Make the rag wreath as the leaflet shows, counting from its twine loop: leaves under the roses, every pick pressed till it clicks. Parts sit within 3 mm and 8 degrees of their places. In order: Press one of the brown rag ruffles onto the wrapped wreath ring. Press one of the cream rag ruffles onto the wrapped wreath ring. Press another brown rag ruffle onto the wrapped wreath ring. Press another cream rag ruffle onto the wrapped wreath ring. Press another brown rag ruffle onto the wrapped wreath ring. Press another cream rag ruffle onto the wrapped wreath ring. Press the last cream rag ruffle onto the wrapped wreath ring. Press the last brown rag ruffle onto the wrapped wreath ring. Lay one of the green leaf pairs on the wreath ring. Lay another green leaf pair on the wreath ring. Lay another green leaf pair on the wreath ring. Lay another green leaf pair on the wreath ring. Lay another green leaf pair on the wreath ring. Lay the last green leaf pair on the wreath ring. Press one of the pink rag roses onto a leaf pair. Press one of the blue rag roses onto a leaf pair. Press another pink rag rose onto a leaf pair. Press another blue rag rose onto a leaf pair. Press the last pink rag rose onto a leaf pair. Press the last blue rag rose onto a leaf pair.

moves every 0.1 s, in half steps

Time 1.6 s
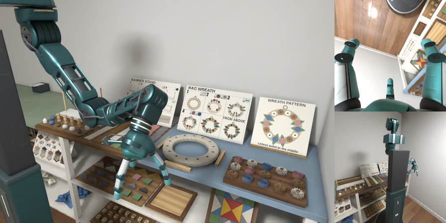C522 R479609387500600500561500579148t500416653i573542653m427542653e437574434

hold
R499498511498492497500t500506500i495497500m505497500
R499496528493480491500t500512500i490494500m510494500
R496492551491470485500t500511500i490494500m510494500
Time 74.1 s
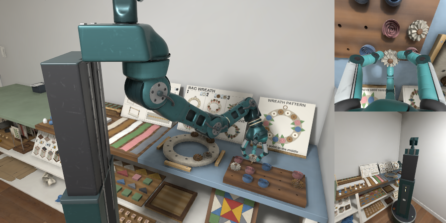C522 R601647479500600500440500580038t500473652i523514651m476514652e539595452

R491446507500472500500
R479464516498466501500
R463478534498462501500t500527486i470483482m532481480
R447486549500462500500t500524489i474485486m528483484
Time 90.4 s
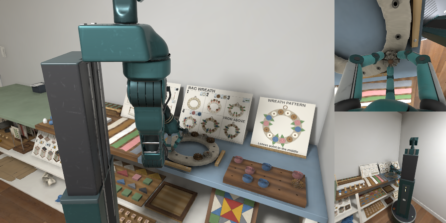C522 R503653507500600500408499461037t500475651i524514651m476514651e486625441

hold
hold
hold
R501508502t500516493i479488490m521488490
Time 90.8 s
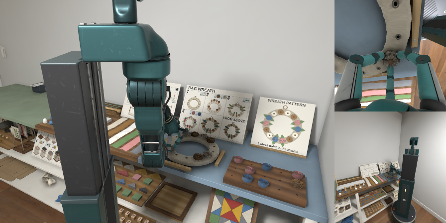C522 R503653507499600499408499461037t500475651i524514651m476514651e486624441

R500516500t500499500i499500500m501500500
R499512498i501500500m499500500
R499502498t500499500i501500500
R500488500t500499500i501501500m499501500
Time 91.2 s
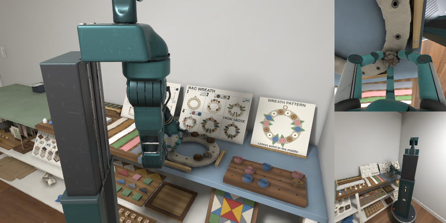C522 R503655507500600500408500461042t500472652i526515652m474515652e486625440

R502468499t500498500i502501500m499501500
R517452492500504500500t500497500i503502500m497502500
R537448482500508500500t500496500
R568466467500508500500t500496500
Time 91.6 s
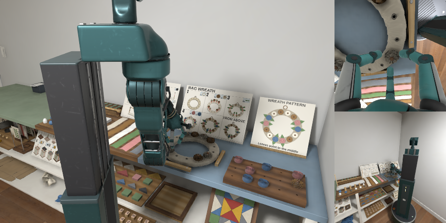C522 R509645504500600500407500464049t500468652i529517652m471517652e487623443

R594488455500508500500i501501500
R606502448500508500500t500498501
R608504450500510500500m499500501
R606502451499510498500
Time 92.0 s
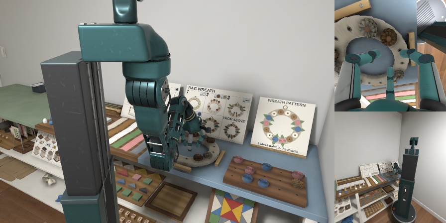C522 R532645494499600500404499471052t500466652i529517652m470517652e495625438

R605502449499508498500i501500500
R605502449499508498500
R606502448500510500500
R608502450502510499500
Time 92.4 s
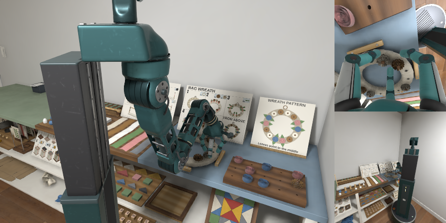C522 R552645484499600500403499477052t500466653i530517652m470517653e504625435

R608502450500510497500
R605502449499510498500
R605502449499510498500
R606502451500508497500
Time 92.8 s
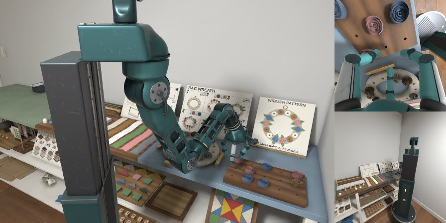C522 R575646472499600500401499484053t500466653i530517652m470517653e515622433

R608502450500508497500t500499500
R606502448500510500500
R605502449500510500500
R606500451500510497500
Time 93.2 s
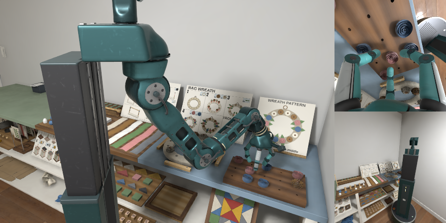C522 R601646460499600500400499491053t500465653i530517652m470517653e528616431

R606500451500510497500
R606502451500510497500
R604502452500508497500
R597502455500508497500
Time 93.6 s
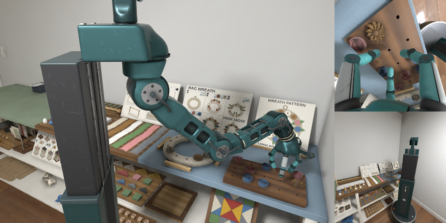C522 R624647449499600500400499498053t500465653i530517652m470517653e543605428

R585500460500508497500
R564500471500506497500
R544498481
R522498493499502498500
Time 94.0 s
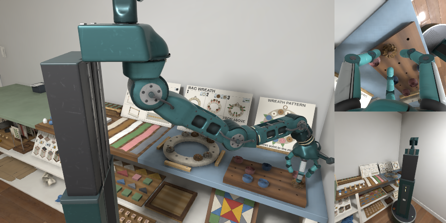C522 R636647442499600500400499502053t500465653i530517652m470517653e554593426

hold
hold
hold
hold
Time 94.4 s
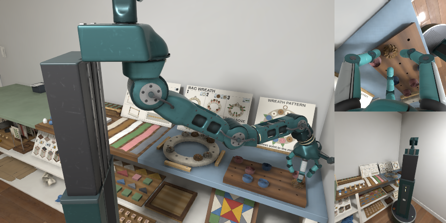C522 R636647443500600500400500502053t500465653i530517652m470517653e555591426

R500518500
R500536500502500499500
R497542500
R499538498
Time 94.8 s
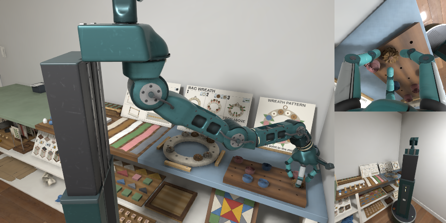C522 R636654443500600500400500502053t500465653i530517652m470517653e555592426

R500524500
hold
hold
hold
Rt500503500i498499501m503498500
